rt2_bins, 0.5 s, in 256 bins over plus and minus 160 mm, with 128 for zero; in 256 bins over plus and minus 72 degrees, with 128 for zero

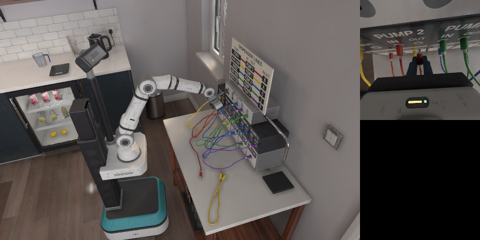R 715 68 969, 48 8 -87, 15 -99 -1, 15. Base. Camera 333 -1244 1997, 6 78 -63, 99 -12 -6

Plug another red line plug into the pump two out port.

0 134 129 132 128 128 128 255 128 128 128
